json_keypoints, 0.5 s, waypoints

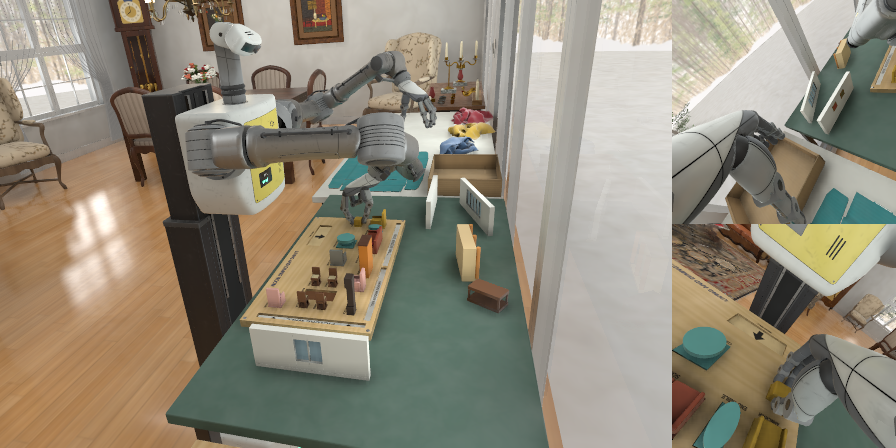R 344 109 39, 0 -4 -100, -100 4 0, 18, tips 15 31 134, 26 65 135, 6 66 135, -11 46 60. L 473 541 236, 0 0 -100, -87 50 0, 104, tips 9 10 133, 25 -112 135, 7 -113 135, -11 -113 131. Base. Camera 645 -1125 596, -26 87 -41, 96 25 -8
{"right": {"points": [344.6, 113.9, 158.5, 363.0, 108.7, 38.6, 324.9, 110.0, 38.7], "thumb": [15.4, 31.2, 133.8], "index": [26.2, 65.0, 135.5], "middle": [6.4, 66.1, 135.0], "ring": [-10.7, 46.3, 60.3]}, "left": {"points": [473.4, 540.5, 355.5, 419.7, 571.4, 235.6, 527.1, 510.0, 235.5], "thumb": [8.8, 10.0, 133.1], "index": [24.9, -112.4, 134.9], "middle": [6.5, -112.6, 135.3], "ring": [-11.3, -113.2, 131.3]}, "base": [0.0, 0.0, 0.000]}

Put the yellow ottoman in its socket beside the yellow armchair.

{"right": {"points": [344.6, 113.8, 156.9, 364.5, 108.6, 37.0, 323.6, 110.0, 37.1], "thumb": [15.4, 29.9, 133.8], "index": [26.3, 66.1, 135.5], "middle": [6.4, 67.1, 134.9], "ring": [-10.7, 45.9, 60.4]}, "left": {"points": [473.5, 540.6, 355.4, 419.7, 571.5, 235.5, 527.1, 510.1, 235.3], "thumb": [8.8, 9.9, 133.1]}, "base": [0.1, 0.1, 0.000]}
